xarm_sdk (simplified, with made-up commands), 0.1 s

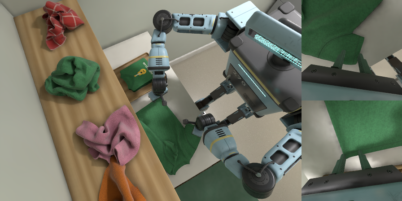R 458 -231 32, 0 1 -100, 99 13 0, 39. L 354 45 34, -1 -1 -100, -79 -61 2, 39. Base. Camera 683 82 1044, -17 -30 -94, -88 48 0
right.set_servo_cartesian([458.4, -231.3, 32.5, -180.0, -0.5, 97.4])
right.set_gripper_position(300)
left.set_servo_cartesian([353.8, 45.3, 33.8, 178.8, -0.1, -52.4])
left.set_gripper_position(299)
base.move(0.0, 0.0, 0.0)

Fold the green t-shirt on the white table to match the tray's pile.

right.set_servo_cartesian([457.4, -231.8, 20.7, -180.1, -0.6, 97.4])
left.set_servo_cartesian([353.4, 44.7, 20.2, 178.8, -0.2, -51.8])
base.move(0.0, -0.2, 0.0)
